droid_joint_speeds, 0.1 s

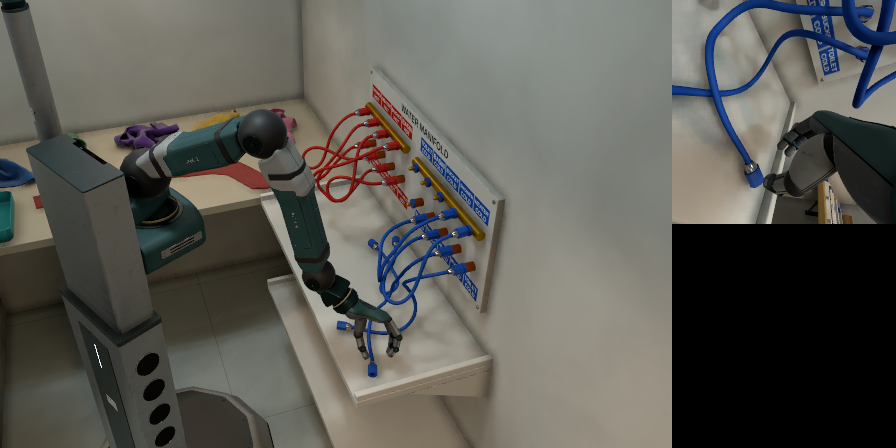R joints 66 56 111 -35 -38, 279 -521 838, -23 -40 -89, 80 -60 6, 40, tips 15 19 125, 21 74 125, 4 74 126. Torso joints 718. Base. Camera -603 -1246 2046, 58 56 -59, 70 -72 0

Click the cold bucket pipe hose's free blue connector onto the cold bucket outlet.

[0.11, 0.09, -0.11, 0.24, 0.52, 0.65, 0.002, 0.067, 0.001, 0.000, -0.055, 0.001, 0.000, -0.060, 0.000, -0.001, 0.000, 0.000, 0.00]
